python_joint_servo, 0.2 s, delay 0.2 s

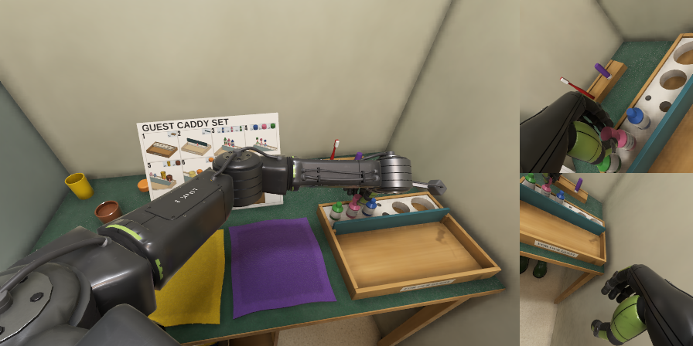R joints 2 54 24 126 64 -93 5, 386 -382 195, -1 -2 -100, 97 24 -1, 42, tips 15 18 124, 21 75 125, 4 75 125, -12 76 122, -28 78 109. L joints 75 6 -82 69 34 -85 78, 617 14 118, 3 8 -100, -96 -28 -5, 16, tips 15 -32 124, 21 -62 125, 4 -64 125, -12 -58 122, -28 -60 110. Torso joints 434. Base. Head 30 42. Camera 95 39 610, 64 37 -67, 50 -87 0
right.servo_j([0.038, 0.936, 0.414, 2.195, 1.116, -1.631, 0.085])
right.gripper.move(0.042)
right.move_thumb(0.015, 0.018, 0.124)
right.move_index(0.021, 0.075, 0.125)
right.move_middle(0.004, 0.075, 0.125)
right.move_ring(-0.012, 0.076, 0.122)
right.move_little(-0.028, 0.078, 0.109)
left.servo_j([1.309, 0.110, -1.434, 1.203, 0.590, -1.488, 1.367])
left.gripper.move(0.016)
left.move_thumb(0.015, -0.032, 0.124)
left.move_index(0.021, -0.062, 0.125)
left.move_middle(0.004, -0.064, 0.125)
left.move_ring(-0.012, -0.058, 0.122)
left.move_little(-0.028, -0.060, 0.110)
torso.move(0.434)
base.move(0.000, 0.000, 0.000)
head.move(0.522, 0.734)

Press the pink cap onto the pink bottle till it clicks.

right.move_thumb(0.015, 0.017, 0.124)
right.move_middle(0.004, 0.076, 0.125)
left.servo_j([1.307, 0.100, -1.446, 1.195, 0.575, -1.494, 1.368])
left.gripper.move(0.001)
left.move_thumb(0.016, -0.047, 0.119)
left.move_index(0.020, -0.054, 0.122)
left.move_middle(0.004, -0.057, 0.122)
left.move_ring(-0.012, -0.059, 0.122)
head.move(0.519, 0.734)
